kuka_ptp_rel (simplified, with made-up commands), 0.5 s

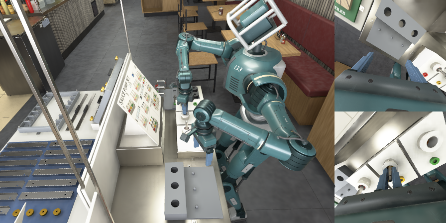R joints 104 8 -103 101 102 -77 114, 367 42 178, 0 0 -100, -39 -92 0, 11. L joints 110 91 -94 121 -82 104 -129, 322 410 251, 0 1 -100, 35 -94 -1, 90. Torso joints 425. Base. Camera 418 992 913, 4 -79 -61, -100 0 -6

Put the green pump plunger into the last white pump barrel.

R: PTP_REL {A1 0.33, A2 0.12, A3 0.54, A4 -0.01, A5 0.59, A6 -0.51, A7 -0.08}
R: GRIP(27.8)
L: PTP_REL {A1 0.04, A2 0.12, A3 0.02, A4 0.16, A5 0.00, A6 0.01, A7 0.05}
